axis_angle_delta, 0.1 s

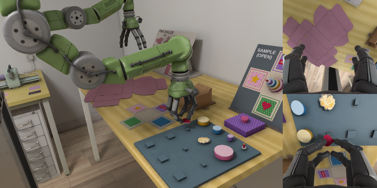R 501 -244 61, 1 0 -100, -100 3 -1, 18, tips 19 -15 146, 18 18 147, -18 9 144, -18 -8 144. L 576 271 249, 0 0 -100, 31 -95 0, 126, tips 18 74 147, 18 -74 147, -18 -74 147, -18 74 147. Base. Camera 58 -827 476, 40 83 -39, 87 -48 -10

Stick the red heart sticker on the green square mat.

right position: -2.6 3.8 1.6; rotation: 0.00 0.03 1.00 2.0; gripper: 0.3; thumb: 0.0 0.6 -0.2; index: 0.0 -0.9 -0.3; middle: 0.0 0.0 0.0; ring: 0.0 0.0 0.0
left position: 0.0 0.0 0.0
base: 0.0 0.0 0.0
